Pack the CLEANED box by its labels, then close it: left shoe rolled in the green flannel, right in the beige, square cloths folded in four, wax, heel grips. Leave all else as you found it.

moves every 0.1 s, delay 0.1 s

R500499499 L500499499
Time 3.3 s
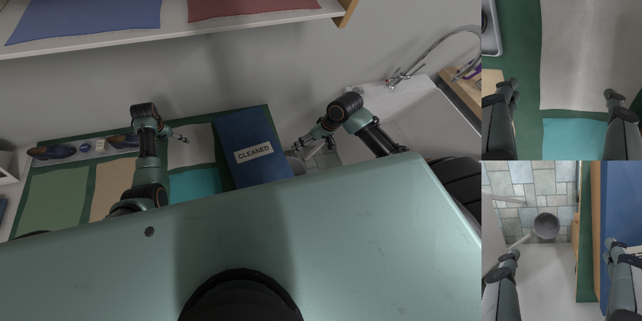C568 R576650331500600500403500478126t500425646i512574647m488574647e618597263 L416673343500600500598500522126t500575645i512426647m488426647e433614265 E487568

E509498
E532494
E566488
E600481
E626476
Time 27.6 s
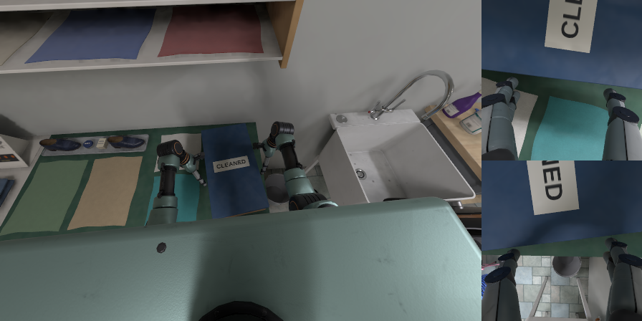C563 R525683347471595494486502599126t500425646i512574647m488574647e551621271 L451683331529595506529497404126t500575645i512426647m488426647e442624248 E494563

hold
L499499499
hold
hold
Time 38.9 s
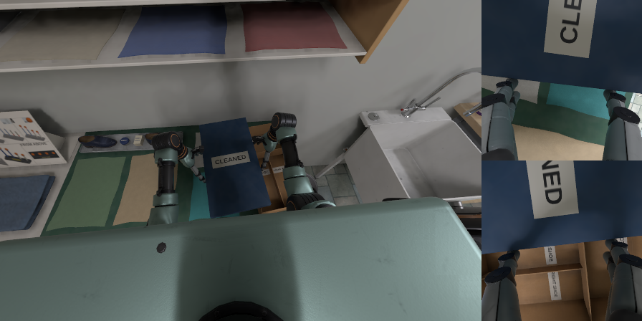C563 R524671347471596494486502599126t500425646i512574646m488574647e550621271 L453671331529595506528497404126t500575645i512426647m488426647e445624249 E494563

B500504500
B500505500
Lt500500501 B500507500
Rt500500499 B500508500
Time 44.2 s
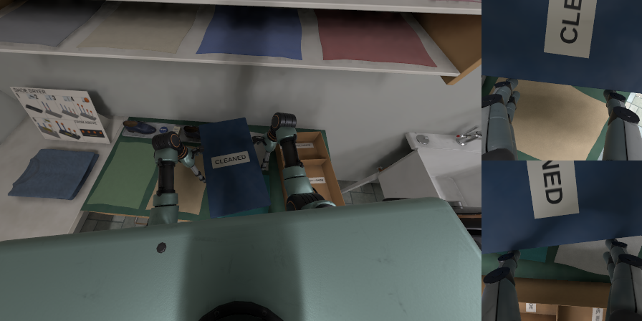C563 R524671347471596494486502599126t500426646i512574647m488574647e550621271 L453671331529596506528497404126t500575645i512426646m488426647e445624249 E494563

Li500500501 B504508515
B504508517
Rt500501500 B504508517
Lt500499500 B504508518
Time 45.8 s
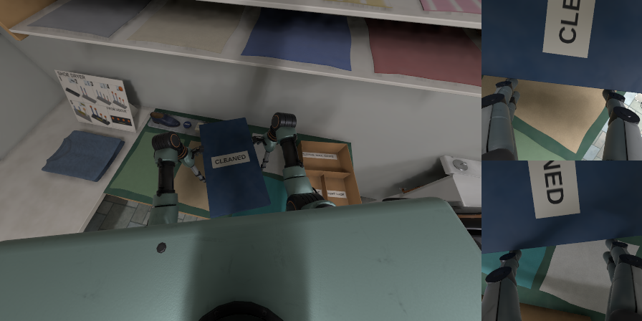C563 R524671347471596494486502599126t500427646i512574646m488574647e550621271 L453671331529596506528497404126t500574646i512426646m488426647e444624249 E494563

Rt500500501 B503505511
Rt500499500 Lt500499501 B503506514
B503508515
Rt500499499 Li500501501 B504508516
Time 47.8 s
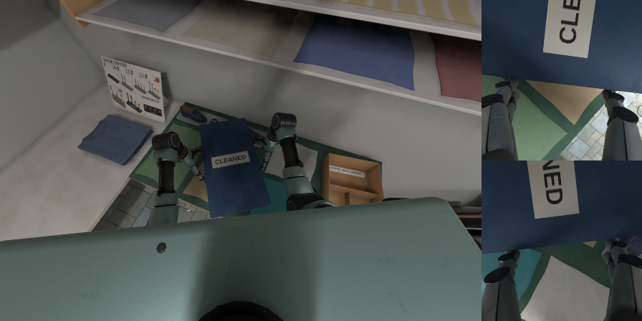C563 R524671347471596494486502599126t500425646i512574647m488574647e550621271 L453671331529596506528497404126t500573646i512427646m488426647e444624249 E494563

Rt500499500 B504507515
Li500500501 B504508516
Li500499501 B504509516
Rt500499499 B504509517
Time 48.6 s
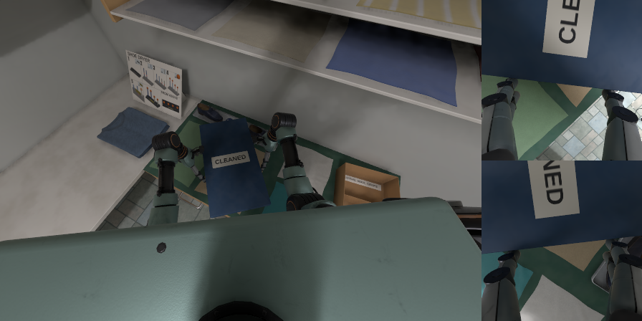C563 R524671347471596494486502599126t500426646i512575647m488574647e551621271 L453671331529595506528497404126t500573646i512426647m488426647e445624249 E494563

B503506513
B503505511
Rt500499500i500501499 B502504508
Lt500500499i500499499 B501502505
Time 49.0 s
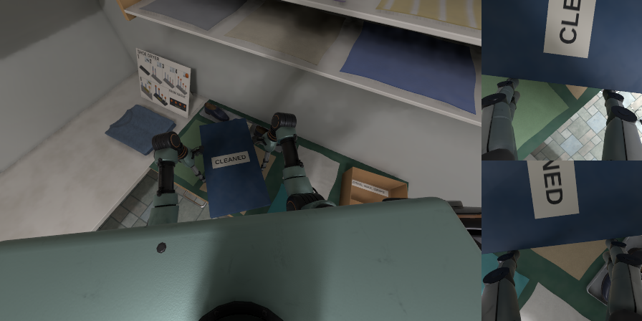C563 R524671347471596494486502599126t500425645i512575647m488574647e551621271 L453671331529595506528497404126t500574646i512427647m488426647e445624249 E494563

Rt500500501i500501499 Lt500501499
Rt500501500i500501499 B501501502
Rt500500499 B501502504
Rt500500499 B502503507
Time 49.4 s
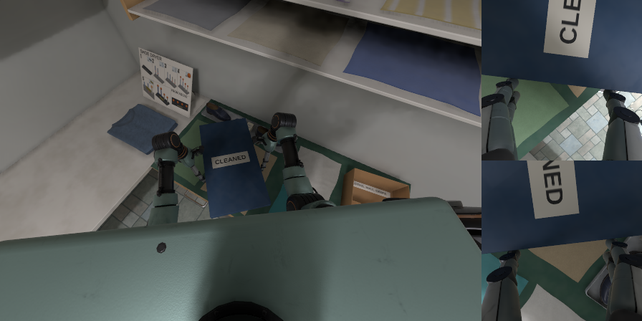C563 R524671347471596494486502599126t500426646i512575646m488574647e550621271 L453671331529596506528497404126t500574646i512427646m488426647e444624249 E494563

Li500499500 B502504509
Rt500499500 B503506511
Ri500499500 B503507514
Rt500500501 Lt500500501i500499500 B503508516
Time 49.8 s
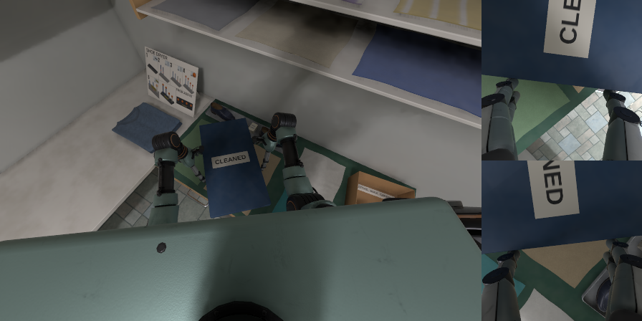C563 R524671347471596494486502599126t500425645i512575646m488574647e550621271 L453671331529596506528497404126t500574645i512426647m488426647e445624249 E494563

Rt500501501 B504508517
Lt500499500 B504509517
Rt500501500i500500501 B504509517
Ri500500501 Lt500500499 B504508517
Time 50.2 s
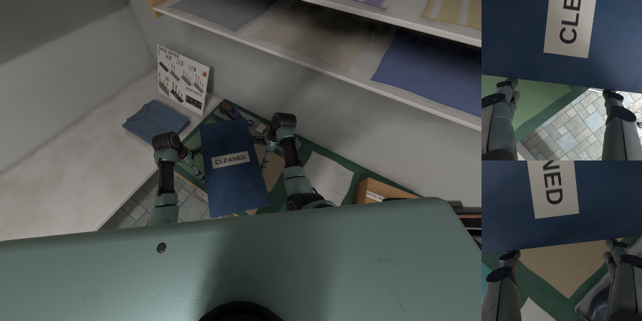C563 R524671347471596494486502599126t500426646i512574646m488574647e551621271 L453671331529595506528497404126t500574646i512425647m488426647e445624249 E494563

B504508517
Rt500499500 Lt500501500 B503507516
B503506513
B503505511
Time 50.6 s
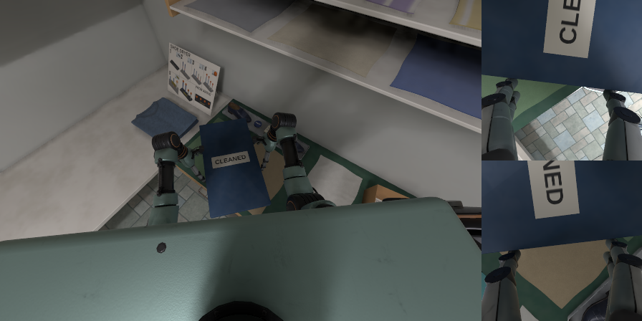C563 R524671347471596494486502599126t500426646i512574647m488574647e551621271 L453671331529595506528497404126t500575646i512425647m488426647e445624249 E494563

Rt500500499 B502505509
Rt500499499 Li500500499 B501503506
hold
B500501501
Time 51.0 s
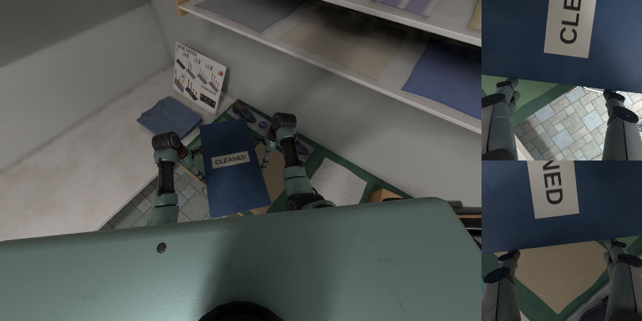C563 R524671347471596494486502599126t500425645i512574647m488574647e550621271 L454671331529595506528497404126t500575646i512426646m488426647e445624249 E494563

B501501503
Ri500499500 B502503506
B502504509
Rt500501500 Li500500501 B502506511
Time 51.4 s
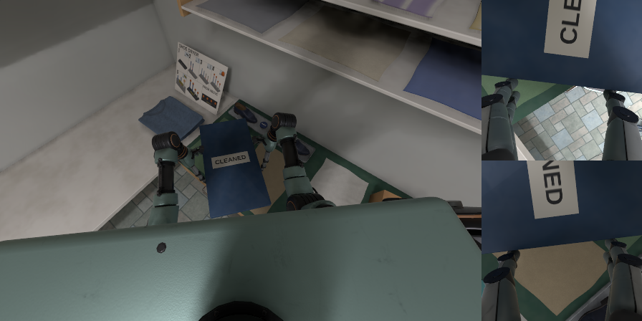C563 R524671347471596494486502599126t500425645i512574647m488574647e550621271 L453671331529596506528497404126t500575646i512426646m488426647e444624249 E494563

B503506513
B504507515
Rt500501501 B504508516
B504509517
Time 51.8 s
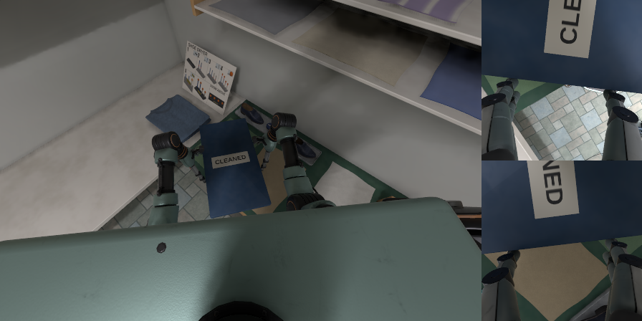C563 R524671347471596494486502599126t500425645i512574647m488574647e551621271 L453671331529595506528497404126t500575646i512426647m488426647e445624249 E494563

Rt500502501 Lt500501499 B504509517
B504508518
B503508517
B503508516
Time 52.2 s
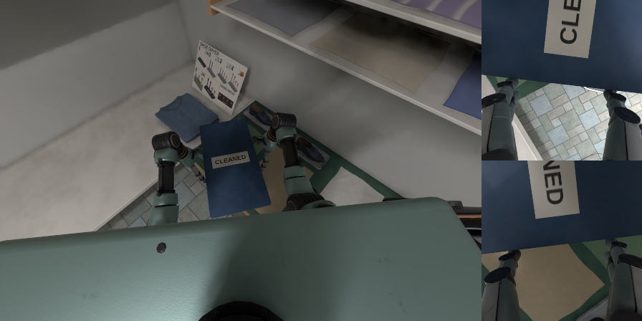C563 R524671347471596494486502599126t500426646i512574647m488574647e551621271 L454671331529595506528497404126t500575645i512426647m488426647e445624249 E494563

B503507514
Lt500500501i500500499 B503505511
Lt500499501 B502504510
Rt500501501 B502503507
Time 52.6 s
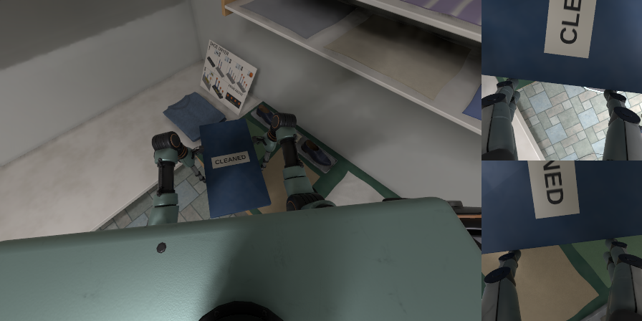C563 R524671347472596494485502599126t500426646i512574647m488574647e551621271 L454671331529595506529497404126t500575645i512427647m488426647e445624249 E494563

Li500499500
Ri500500499 Lt500499500 B501501502
B500501503
B501503505
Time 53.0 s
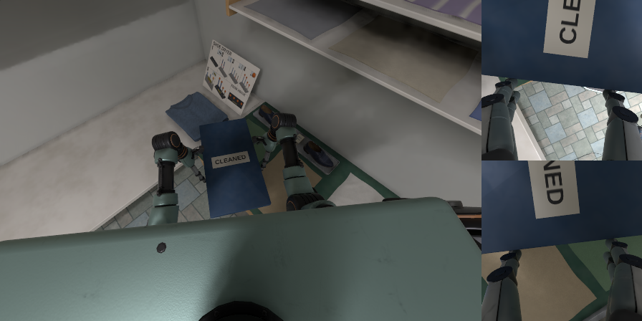C563 R524671347471596494485502599126t500427647i512574646m488574647e550621271 L453671331529595506528497404126t500574646i512425646m488426647e444624249 E494563

Rt500500499 B502504507
Rt500499499i500500501 B503506510
Li500501500 B503506513
B503507515
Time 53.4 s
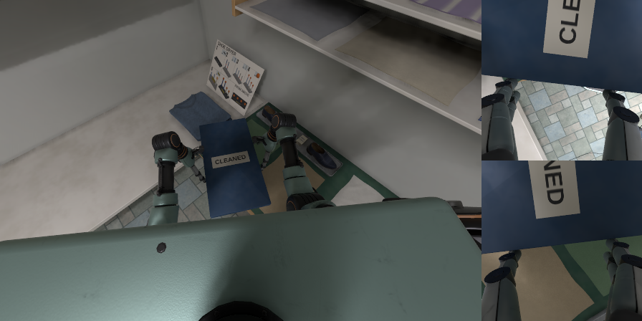C563 R524671347471596494485502599126t500427646i512574646m488574647e550621271 L453671331529596506528497404126t500574646i512425646m488426647e445624249 E494563

B503508516
Li500501501 B504509517
B504509518
B504508518
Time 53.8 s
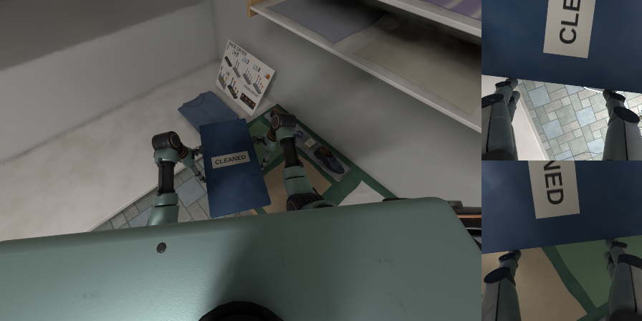C563 R524671347471596494485502599126t500427646i512574647m488574647e551621271 L453671331529596506528497404126t500574646i512426646m488426647e445624249 E494563

B504508517
B504507516
B503507514
Li500501500 B503506513
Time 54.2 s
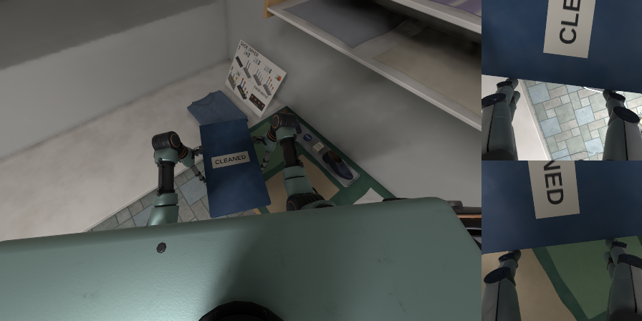C563 R524671347471596494486502599126t500427646i512574647m488574647e551621271 L453671331529595506528497404126t500574646i512426647m488426647e445624249 E494563

Lt500499501 B502505510
B502504507
B501502504
hold
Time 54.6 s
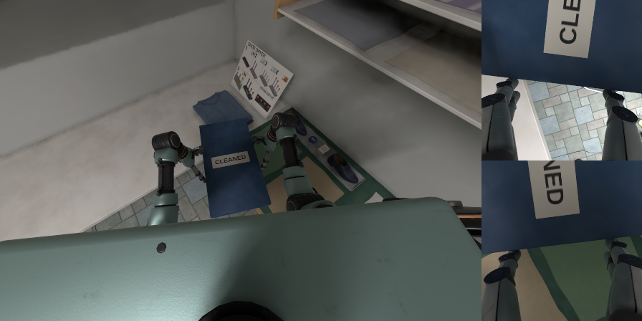C563 R524671347471596494485502599126t500426646i512574647m488574647e550621271 L453671331529595506528497404126t500574646i512426647m488426647e445624249 E494563

Rt500500501 Lt500499500 B500501502
B501502505
Rt500501500 Lt500500499 B502504508
B502505510
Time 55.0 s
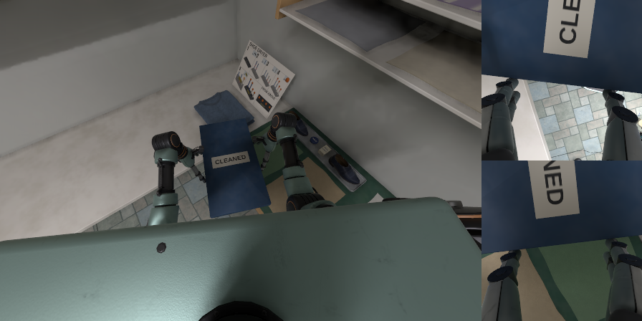C563 R524671347471596494486502599126t500427647i512574647m488574647e550621271 L453671331529596506528497404126t500574646i512426647m488426647e444624249 E494563

Rt500500499 Lt500501500 B503506512
Rt500499499 B503507514
B504508516
Lt500499500 B504508517
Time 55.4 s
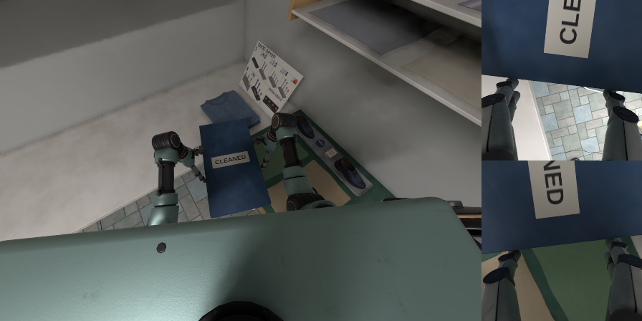C563 R524671347471596494485502599126t500426646i512574647m488574647e551621271 L453671331529596506528497404126t500575646i512426647m488426647e445624249 E494563

B504508518
Rt500500501 B504509518
Rt500501501 B504509517
B504508516
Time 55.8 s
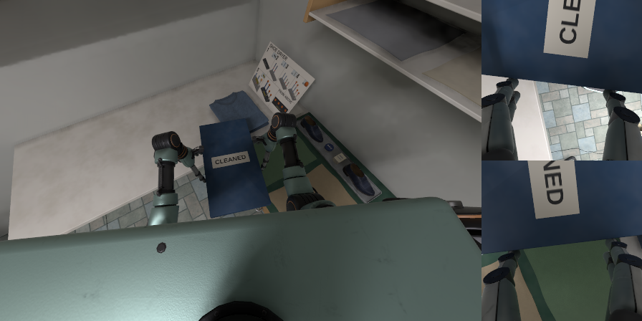C563 R524671347471596494486502599126t500426646i512574647m488574647e551621271 L453671331529596506528497404126t500574646i512426647m488426647e445624249 E494563

B503507514
Li500499500 B503506513
B502505511
B502503508
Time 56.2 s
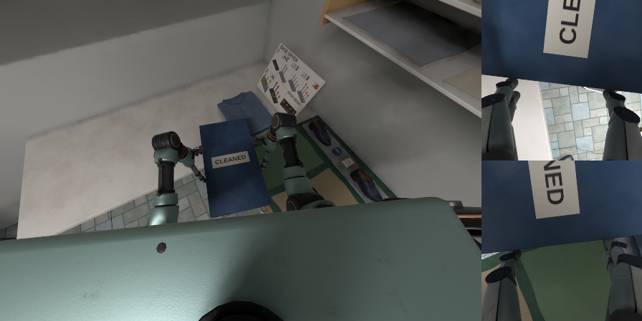C563 R524671347471596494486502599126t500427646i512574647m488574647e551621271 L453671331529595506528497404126t500574646i512426647m488426647e445624249 E494563

Lt500499501i500501500 B501502505
hold
Rt500499500 B500502502
B501503505
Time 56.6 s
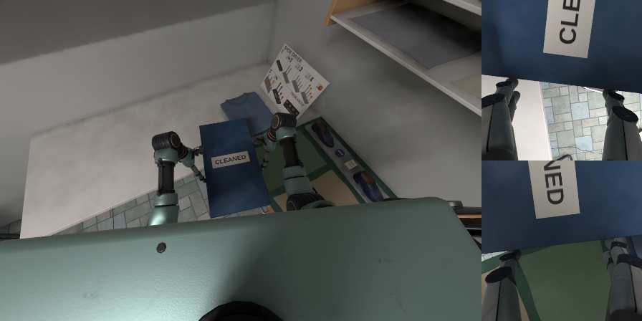C563 R524671347471596494485502599126t500427646i512574647m488574647e550621271 L453671331529595506528497404126t500574646i512426647m488426647e445624249 E494563

B502505509
Rt500499499 B503506513
B504508517
Rt500498499 Lt500500499 B505510521
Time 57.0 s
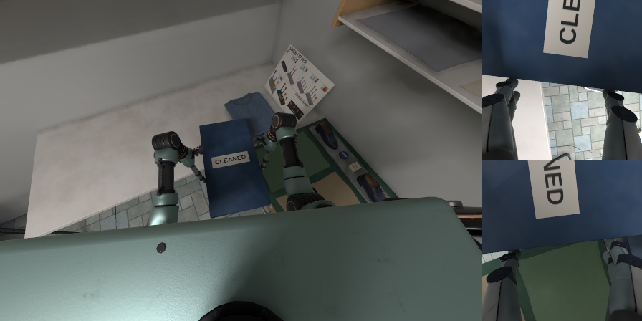C563 R524671347471596494486502599126t500426646i512574647m488574647e550621271 L453671331529596506528497404126t500574646i512426646m488426647e445624249 E494563

B506511523
Lt500501499 B506512525
Ri500500499 B506513527
B506514528
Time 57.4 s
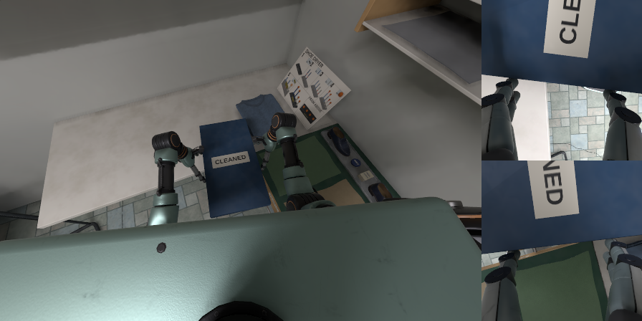C563 R524671347471596494486502599126t500425646i512573647m488574647e551621270 L453671331529596506528497404126t500575645i512426646m488426647e445624249 E494563

Lt500499501 B506514529
B506514529
Ri500501500 Lt500498501 B506514529
Lt500498501 B506514527
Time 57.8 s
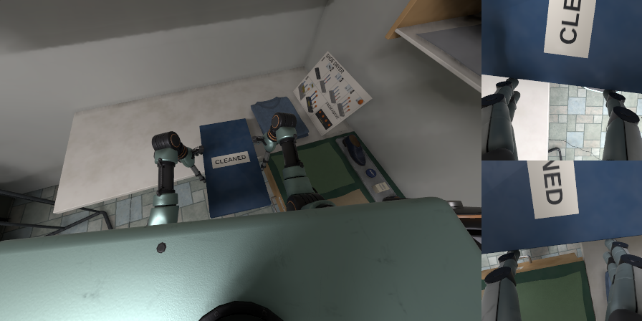C563 R524671347471596494486502599126t500425646i512573646m488574647e551621270 L453671331529595506528497404126t500574646i512426647m488426647e445624249 E494563

Rt500499499i500501500 B506512525
Ri500501500 B505511522
B505510521
Ri500501500 B504508517
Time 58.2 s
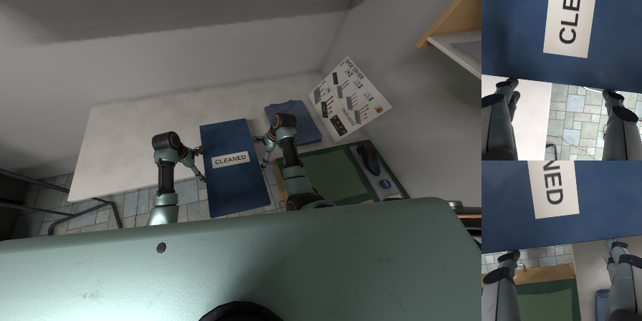C563 R524671347471596494486502599126t500425645i512574646m488574647e551621271 L453671331529595506528497404126t500573646i512426646m488426647e445624249 E494563

Rt500499500 B503506513
B502504509
Rt500500501 Li500499500 B501503506
Lt500499500
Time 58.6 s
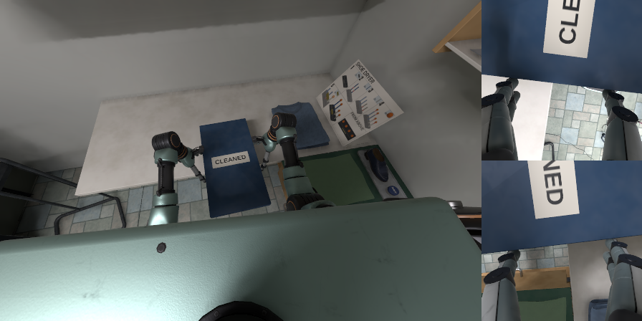C563 R524671347471596494486502599126t500426646i512574647m488574647e551621271 L454671331529595506528497404126t500573646i512426646m488426647e445624249 E494563

Lt500500499
Rt500499499 Lt500501500
Li500501501
hold
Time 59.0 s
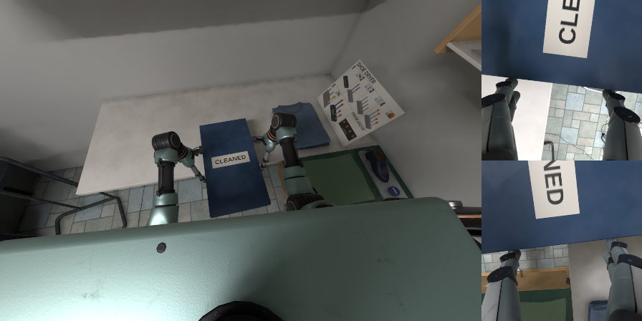C563 R524671347471596494486502599126t500426646i512574647m488574647e550621271 L453671331529596506528497404126t500574646i512426647m488426647e444624249 E494563

hold
R500499499500500500500t500498499 L500499499500500500500 B501500500
Lt500500499 B503500500
Lt500501499i500500499 B505501500
Rt500499500
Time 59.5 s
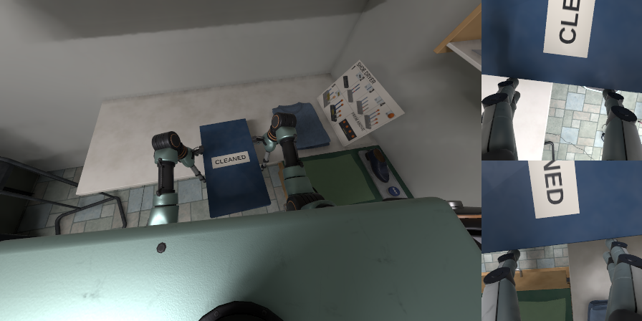C563 R524671347471596494485502599126t500425645i512574647m488574647e550621272 L453671331529596506528497404126t500574646i512426647m488426647e444624249 E494563

hold
Rt500501500 B501500500
hold
Li500499500 B502500500
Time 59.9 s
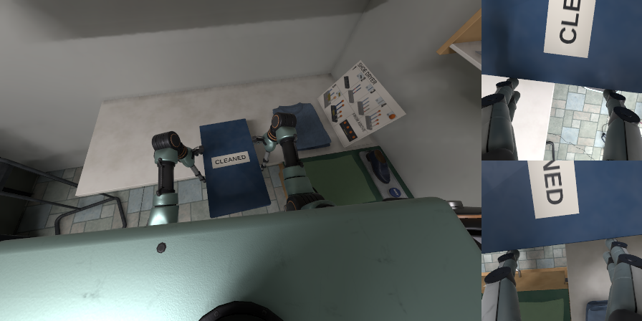C563 R524671346471596494486502599126t500425645i512574647m488574647e550620271 L453671331529596505528497404126t500574646i512427647m488426647e445624248 E494563

B503500500
B504501500
Rt500501501 B504501500
Lt500499500 B505501500
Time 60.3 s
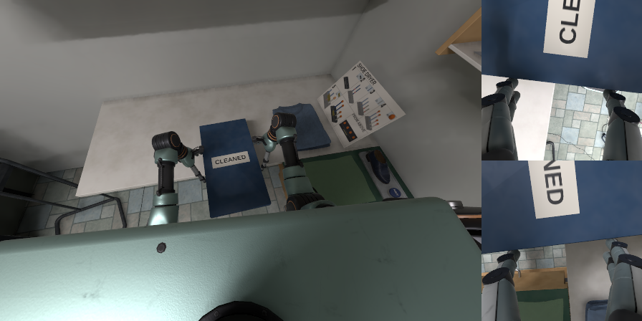C563 R524671347471596494486502599126t500425645i512574646m488574647e550621272 L453671331529596506528497404126t500574646i512426647m488426647e444624249 E494563

B506501500
Rt500501501 B506501500
B507501500
Lt500500501 B507501500
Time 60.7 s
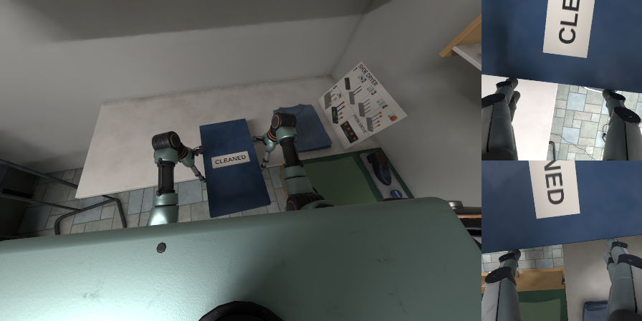C563 R524671347471596494486502599126t500426646i512575646m488574647e550621271 L453671331529596506528497404126t500573646i512426647m488426647e444624249 E494563

B508501500
Ri500499501 Lt500499501 B508501500
Rt500500499 B509501500
Rt500499499 B509501500
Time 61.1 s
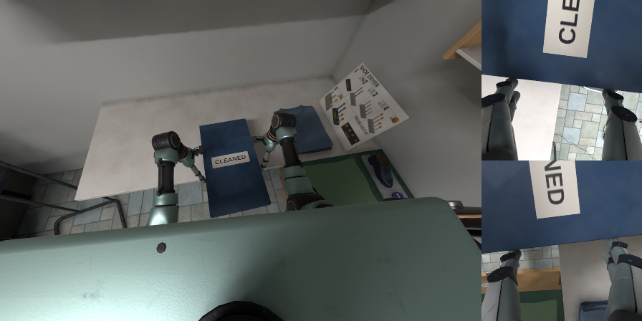C563 R524671347471596494485502599126t500427647i512575646m488574647e550621271 L453671331529596506528497404126t500573647i512426647m488426647e444624249 E494563

Ri500499500 Lt500500499 B509501500
Rt500498499 Lt500501499 B510501500
B510502500
B511502500
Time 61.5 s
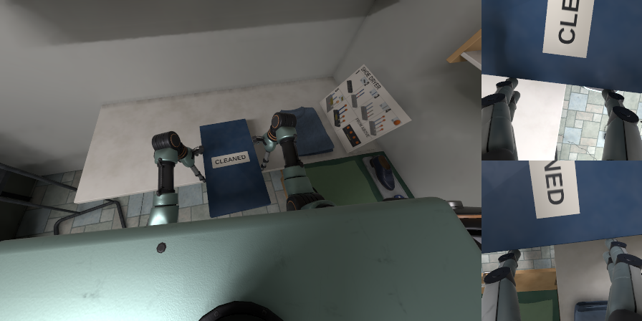C563 R524671347471596494486502599126t500426646i512574647m488574647e550621271 L453671331529596506528497404126t500573646i512426647m488426647e444624249 E494563

Lt500501500 B511502500
B511501500
Li500501499 B511501500
Rt500501501 B511501500
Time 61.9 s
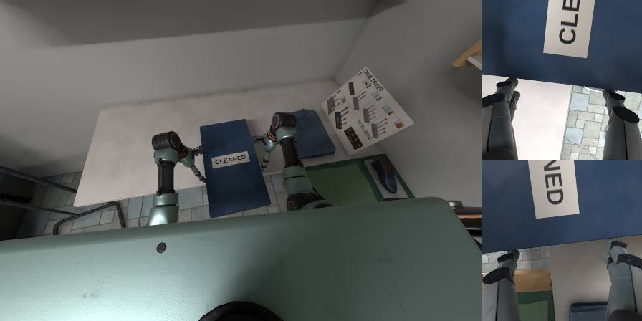C563 R524671347471596494486502599126t500425645i512574647m488574647e550621271 L453671331529596506528497404126t500574646i512426647m488426647e445624249 E494563

B512502500
Li500499500 B511502500
Rt500501500 B511502500
B511502500
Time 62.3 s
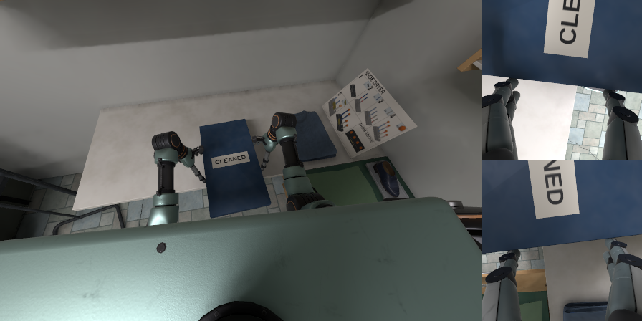C563 R524671347471596494486502599126t500425646i512574647m488574647e550621271 L453671331529596506528497404126t500574646i512426646m488426647e444624249 E494563

B512502500
B512501500
B512501500
Ri500500499 Li500500501 B511501500
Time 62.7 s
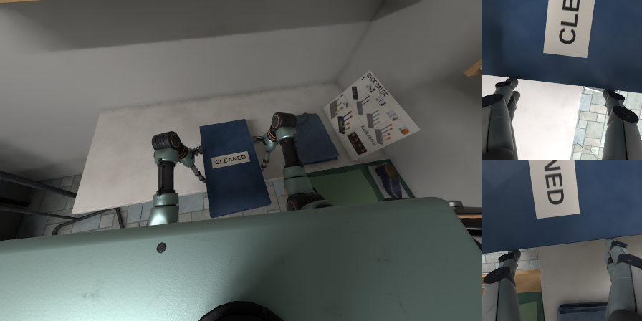C563 R524671347471596494485502599126t500426646i512574647m488574647e550621272 L453671331529596506528497404126t500574646i512426646m488426647e444624249 E494563

B511502500
B511502500
Ri500501500 B511502500
B510501500
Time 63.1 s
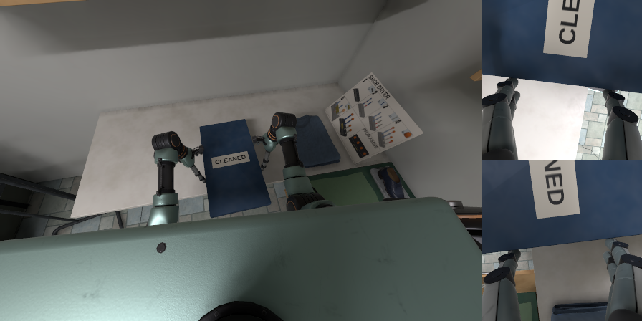C563 R524671347471596494485502599126t500426646i512574646m488574647e550621271 L453671331529596506528497404126t500574646i512426647m488426647e444624249 E494563

B510501500
B509501500
Rt500501501 Li500500499 B509502500
B508501500
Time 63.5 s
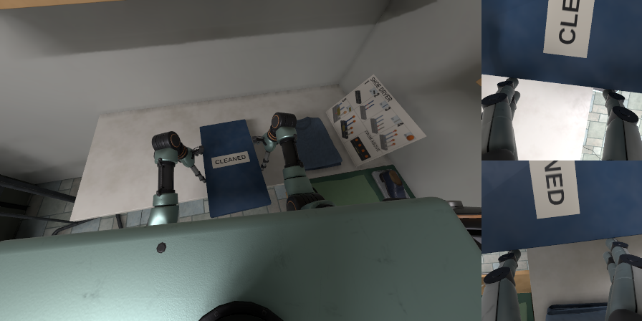C563 R524671347471596494485502599126t500426646i512574646m488574647e550621271 L453671331529596506528497404126t500574646i512426647m488426647e444624249 E494563

Lt500501499 B509501500
B508501500
B507501500
Rt500500499 B506501500
